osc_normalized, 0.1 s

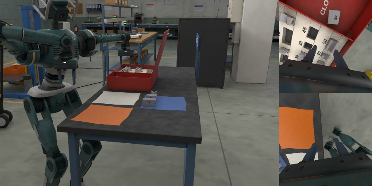R 344 -162 161, 0 0 -100, -76 -65 0, 59. L 133 511 130, 1 1 -100, -73 -68 -2, 56. Base. Camera 1499 -964 503, -62 74 -28, 77 64 1

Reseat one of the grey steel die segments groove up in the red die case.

[0.000, 0.000, 0.000, 0.000, 0.000, 0.000, -0.07, 0.084, -0.106, -0.001, -0.009, 0.003, 0.041, -0.02, 0.000, 0.000, 0.000]
